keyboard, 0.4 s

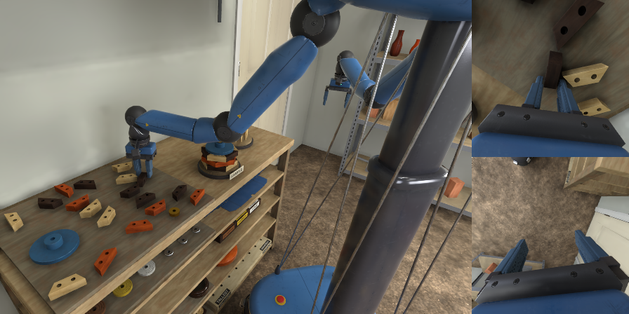R 535 438 1371, 0 100 0, -97 0 26, 94. L -312 579 865, 0 100 0, -100 0 5, 30. Base. Camera 613, 3 49 87, 100 -5 0

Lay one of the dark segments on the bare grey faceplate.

L> r1 x30
